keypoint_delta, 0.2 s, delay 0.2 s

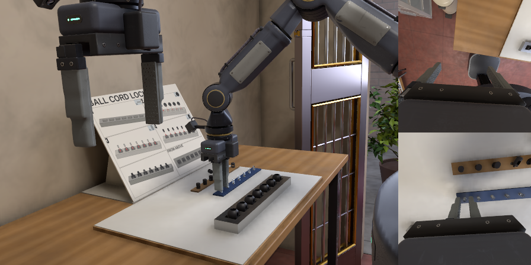R 40 332 945, 0 100 0, 53 0 85, 19. L -87 72 418, 0 100 0, 45 0 89, 110. Camera 369, -1 20 98, 100 5 0

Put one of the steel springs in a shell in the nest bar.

R500501500507500511494500491 L500500500500500500500500500
